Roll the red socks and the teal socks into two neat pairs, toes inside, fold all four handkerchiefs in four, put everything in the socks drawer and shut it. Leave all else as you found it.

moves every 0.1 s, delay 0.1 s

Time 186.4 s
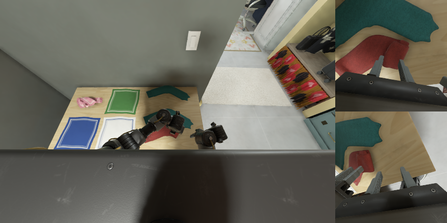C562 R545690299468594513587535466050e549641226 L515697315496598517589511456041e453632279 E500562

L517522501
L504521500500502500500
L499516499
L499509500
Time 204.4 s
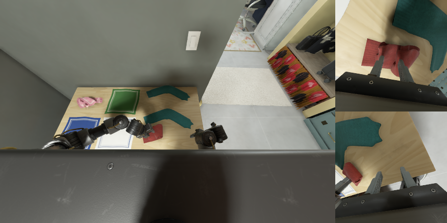C562 R545690299468594513587535466050e549641226 L468698310523597511586474543039e394625277 E500562

L506477506497504512500e530484551
L518485514501507508505e530482547
L525490517502508505500e531487536
L525491516503508503500e529490527
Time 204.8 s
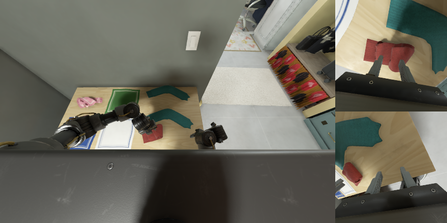C562 R545691299468594513587535466050e548641226 L474691314512599510592485536044e406619295 E500562

L516494509e518493517
L506498503500502501500
hold
hold
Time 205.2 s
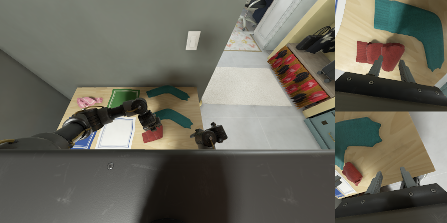C562 R545690299468594513587535466050e549641226 L478689317510599511594487532044e411617300 E500562

hold
L506507500499505505500
L512513499498510511500
L515516499497512514500e550493518
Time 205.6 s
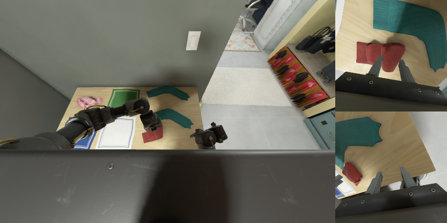C562 R545690299468594513587535466050e550641226 L481692317504600509597494525044e419617302 E500562

L515516499497512515500e551488519
L514515500498512515500e553487517
L512515500498511513500e550490510
L507517501499507508500e533496501
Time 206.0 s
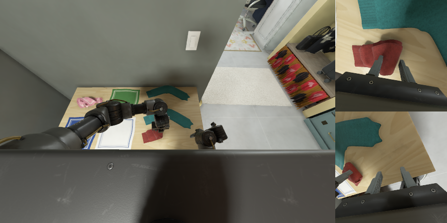C562 R545690299468594513587535466050e549641226 L486699316485599506599515508044e439612309 E500562

L502519500
L499517499
L499513500
L500507500
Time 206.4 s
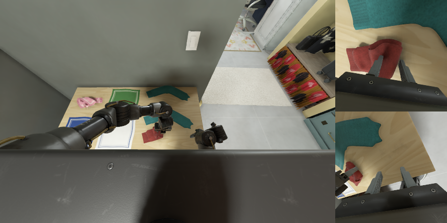C562 R545691299468594513587535466050e549641226 L487706317482598506598518506044e444613307 E500562

L500504500500499500492
L498504500
L496504499500500499483
L495504499
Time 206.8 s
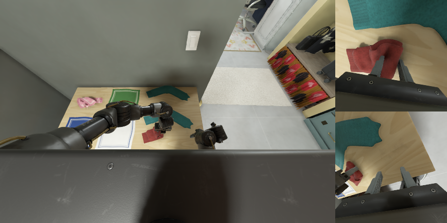C562 R545691299468594513587535466050e548641227 L485705317481598506598519506029e443613307 E500562

L495505499500500498490
L494505499
L495506499500500499490
L493506499499500499490
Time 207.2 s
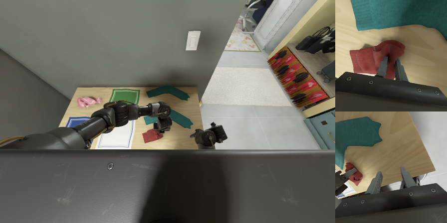C562 R545691299468594513587535466050e548641227 L484705317481598506598518506015e441614308 E500562

L492506499499499499493
L493506499500499499493
L494506499500500500494
L495506500500500500494
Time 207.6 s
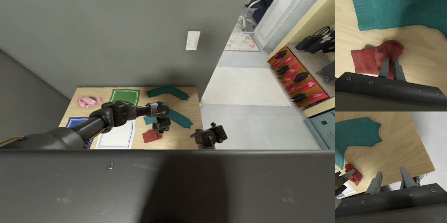C562 R545691299468594513587535466050e548641227 L482705317482598506598517506012e439614307 E500562

L496506500500500500494
hold
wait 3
L495501499500500495500
L494495499500500491500
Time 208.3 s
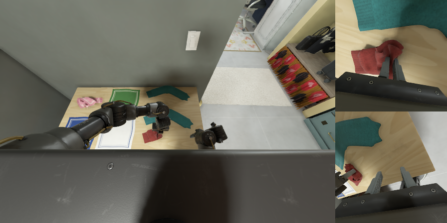C562 R545691299468594513587535466050e548641227 L482705317483598506598517506011e438614308 E500562

L494491499500499488500
L495487499501499487500
L493486497501497486500
L489485495500495484500
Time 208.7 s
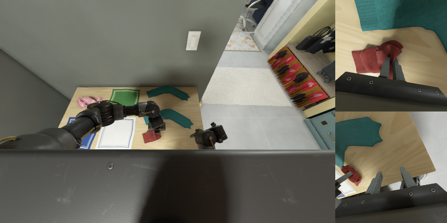C562 R545690299468594513587535466050e549641226 L480700315502600507600498508010e420613306 E500562

L487485494500494483500e442495486
L486485494501493483500
L486491494501494484500
L486496495502494484500
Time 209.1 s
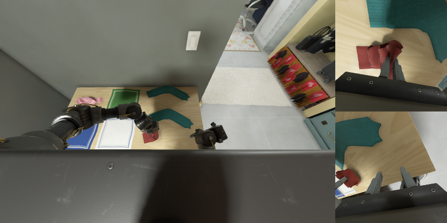C562 R545690299468594513587535466050e549641226 L475694313521597509596478516010e402612301 E500562

L487500495502494484500
L487500495502494485500
L486500495502494485500
L486500495503494485500
